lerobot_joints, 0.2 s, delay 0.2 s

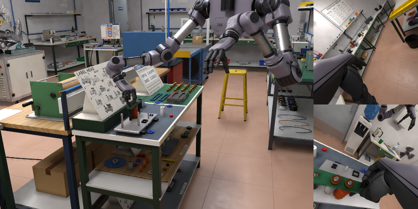R joints 34 20 53 52 -106 -112, 496 -355 938, -1 4 -100, -25 97 4, 20, tips 16 30 124, 22 64 124, 5 66 125, -11 40 61, -27 38 56. L joints 14 27 138 -160 104 -171, 438 231 1196, 13 16 -98, -99 11 -12, 96, tips 15 12 123, 26 -105 124, 5 -106 125, -16 -106 122, -40 -102 103. Torso joints 627. Base. Camera 1345 1001 1424, -58 -76 -30, -79 61 -2
{"right_j1.pos": 34.5, "right_j2.pos": 19.7, "right_j3.pos": 53.1, "right_j4.pos": 52.1, "right_j5.pos": -105.6, "right_j6.pos": -111.7, "right_grip.pos": 21, "right_thumb_x.pos": 15.6, "right_thumb_y.pos": 29.9, "right_thumb_z.pos": 123.9, "right_index_x.pos": 22.0, "right_index_y.pos": 63.7, "right_index_z.pos": 124.4, "right_middle_x.pos": 5.0, "right_middle_y.pos": 65.9, "right_middle_z.pos": 125.0, "right_ring_x.pos": -11.4, "right_ring_y.pos": 40.4, "right_ring_z.pos": 61.5, "right_little_x.pos": -27.2, "right_little_y.pos": 37.8, "right_little_z.pos": 56.0, "left_j1.pos": 13.9, "left_j2.pos": 26.7, "left_j3.pos": 137.7, "left_j4.pos": -160.3, "left_j5.pos": 104.2, "left_j6.pos": -171.5, "left_grip.pos": 100, "left_thumb_x.pos": 15.0, "left_thumb_y.pos": 12.0, "left_thumb_z.pos": 123.1, "left_index_x.pos": 25.9, "left_index_y.pos": -105.4, "left_index_z.pos": 124.4, "left_middle_x.pos": 5.0, "left_middle_y.pos": -106.2, "left_middle_z.pos": 125.3, "left_ring_x.pos": -16.1, "left_ring_y.pos": -106.3, "left_ring_z.pos": 121.7, "left_little_x.pos": -39.7, "left_little_y.pos": -102.0, "left_little_z.pos": 103.2, "t1.pos": 627.0, "forward.pos": 0.0, "left.pos": 0.0, "turn_left.pos": 0.0}

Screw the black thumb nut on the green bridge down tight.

{"right_j1.pos": 10.3, "right_j2.pos": 26.1, "right_j3.pos": 86.4, "right_j4.pos": 57.4, "right_j5.pos": -73.3, "right_j6.pos": -55.1, "right_grip.pos": 5, "right_thumb_x.pos": 16.0, "right_thumb_y.pos": 42.1, "right_thumb_z.pos": 120.3, "right_index_x.pos": 22.0, "right_index_y.pos": 59.4, "right_index_z.pos": 123.3, "right_middle_x.pos": 5.0, "right_middle_y.pos": 57.4, "right_middle_z.pos": 122.1, "right_ring_x.pos": -11.5, "right_ring_y.pos": 41.5, "right_ring_z.pos": 57.2, "right_little_x.pos": -27.2, "right_little_y.pos": 38.4, "right_little_z.pos": 53.4, "left_j1.pos": 14.0, "left_j2.pos": 26.6, "left_j3.pos": 137.6, "left_j4.pos": -160.3, "left_j5.pos": 104.2, "left_j6.pos": -171.6, "left_grip.pos": 100, "left_thumb_x.pos": 15.0, "left_thumb_y.pos": 12.0, "left_thumb_z.pos": 123.1, "left_index_x.pos": 25.9, "left_index_y.pos": -105.4, "left_index_z.pos": 124.4, "left_middle_x.pos": 5.0, "left_middle_y.pos": -106.2, "left_middle_z.pos": 125.3, "left_ring_x.pos": -16.1, "left_ring_y.pos": -106.3, "left_ring_z.pos": 121.7, "left_little_x.pos": -39.7, "left_little_y.pos": -102.0, "left_little_z.pos": 103.2, "t1.pos": 626.9, "forward.pos": -0.1, "left.pos": 0.2, "turn_left.pos": 0.0}
